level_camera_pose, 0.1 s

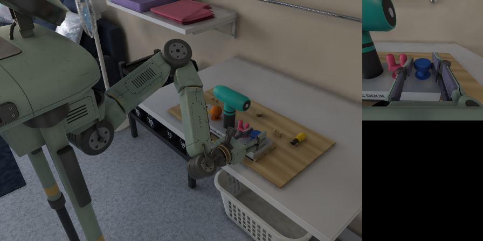R 216 656 807, 76 6 64, 65 -1 -76, 43. Base. Camera 738, -3 59 81, 100 5 0
R554664452576506564565499424043 B500500500

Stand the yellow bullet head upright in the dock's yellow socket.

R554663452576506564565499424052
